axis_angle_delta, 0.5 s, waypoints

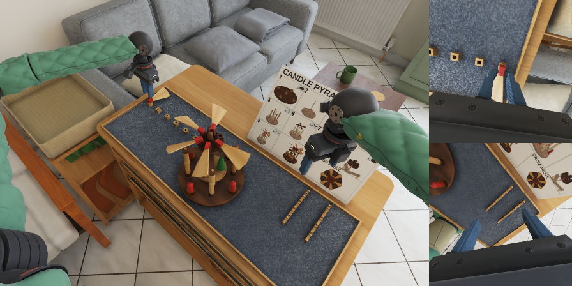R 717 -142 988, 0 0 -100, 84 -55 0, 80. L 717 562 841, -7 0 -100, 7 100 -1, 24. Camera 245 -160 1566, 48 38 -79, 63 -77 2

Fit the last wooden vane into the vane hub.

right position: 0.0 0.0 0.0
left position: 0.3 0.5 -4.4; rotation: 0.50 -0.36 0.78 0.5
